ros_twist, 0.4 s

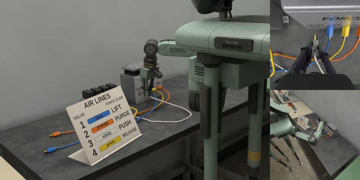R 700 -120 71, 19 0 -98, -1 -100 0, 18. Base. Camera -536 954 593, 75 -60 -29, -64 -77 -7

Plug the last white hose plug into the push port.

twist: {linear: {x: 0.049, y: 0.001, z: -0.004}, angular: {x: 0.00, y: 0.02, z: 0.02}}
gripper: {position: 0.000}
cmd_vel: {linear: {x: 0.000, y: 0.000}, angular: {z: 0.000}}
